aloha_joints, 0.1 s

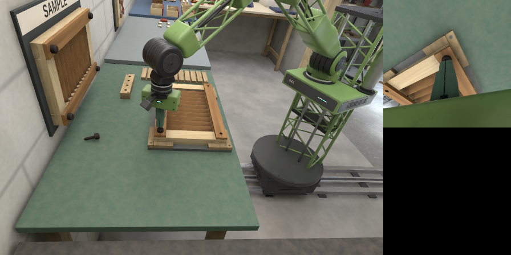R joints -7 54 70 0 55 137, 1046 128 67, 0 1 -100, 77 -64 0, 0. Torso joints 607. Base. Camera 1304 724 564, -43 -67 -60, -88 47 11
[-0.128, 0.948, 1.226, 0.006, 0.964, 2.390, 0.00, 0.607, 0.000, 0.000, 0.000]

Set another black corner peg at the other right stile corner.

[-0.102, 0.921, 1.257, 0.107, 0.856, 2.387, 0.30, 0.608, 0.000, 0.000, 0.000]
